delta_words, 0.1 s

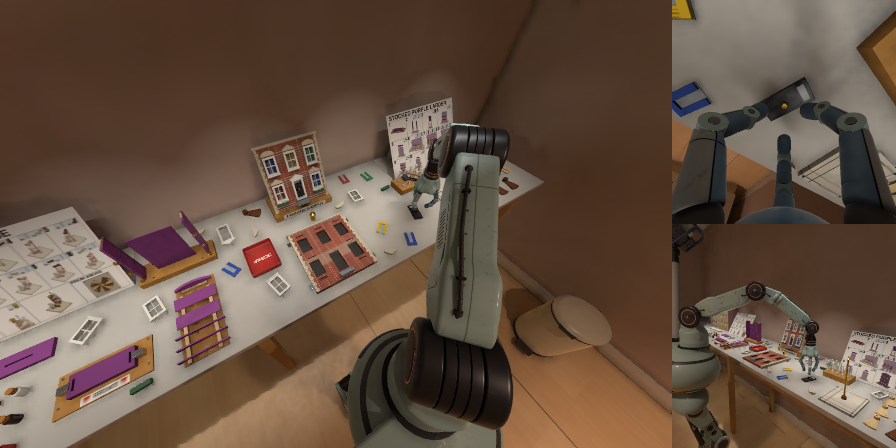R 354 682 668, 0 100 0, 75 0 66, 43, tips 0 -29 147, 25 15 147, -25 15 147. Base. Camera 745, 0 78 63, 100 0 0

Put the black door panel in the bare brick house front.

R left 1 down 25 away 1 close 9t500505500i497498500m505497500 B500500500
